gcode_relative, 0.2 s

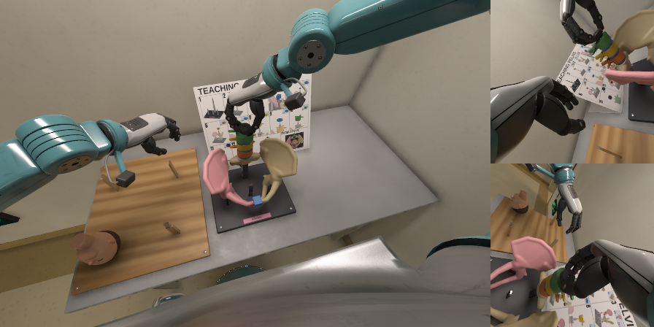R 465 -104 263, 0 0 -100, 55 83 0, 24, tips 14 27 124, 24 66 125, 6 66 125. L 500 100 220, 31 -11 -95, -66 69 -29, 32, tips 15 -23 125, 23 -70 126, 7 -70 125. Base. Head -15 55. Camera 143 -19 576, 55 -15 -82, -26 -97 0

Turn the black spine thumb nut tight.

T1 G91 G1 X-1.3 Y-0.9 Z-0.1 A-0.5 B0.1 C-12.0 S9.2
T2 G91 G1 X0.0 Y0.0 Z0.0 A0.0 B0.0 C0.0 S31.5
